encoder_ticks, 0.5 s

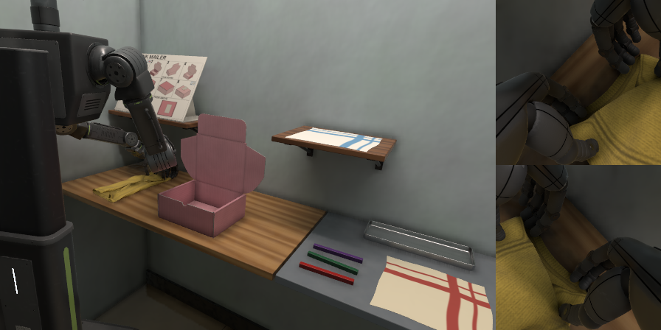R joints 17 12 -28 77 1 -54 40, 552 -132 15, 1 10 -99, 99 -14 0, 26, tips 12 20 104, 18 59 105, 3 59 105, -11 59 102, -23 61 92. L joints 43 -3 -53 38 45 -35 -7, 589 -46 15, -5 -9 -99, -81 59 -2, 27, tips 13 -19 104, 18 -59 105, 3 -59 105, -11 -59 102, -23 -61 92. Torso joints 849. Base. Camera -792 -672 528, 95 11 -29, 14 -99 7
2245,2184,1724,2930,2056,1429,2506,26,12,20,104,18,59,105,3,59,105,-11,59,102,-23,61,92,2542,2018,1442,2477,2559,1652,1963,27,13,-19,104,18,-59,105,3,-59,105,-11,-59,102,-23,-61,92,849,0,0,2048

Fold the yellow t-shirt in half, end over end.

2237,2185,1723,2934,2050,1433,2510,11,12,27,105,18,49,105,3,52,105,-11,49,102,-24,50,92,2543,2036,1399,2494,2578,1663,1991,11,13,-26,105,18,-48,105,3,-49,105,-11,-48,102,-23,-51,92,848,0,0,2048
